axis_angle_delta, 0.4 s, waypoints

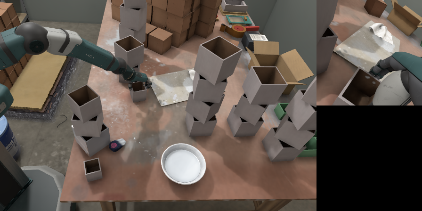R 425 640 853, -15 11 -98, 72 70 -3, 66, tips 16 7 124, 21 88 126, 4 88 125. Base. Camera 831 -154 1709, -23 63 -74, 91 42 8

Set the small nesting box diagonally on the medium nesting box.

position: 0.0 0.0 1.4; rotation: -0.81 0.31 -0.50 0.1; gripper: 5.1; thumb: 0.1 3.1 -0.5; index: 0.0 -2.1 -0.2; middle: 0.0 -1.3 -0.2
base: 0.0 0.0 0.0
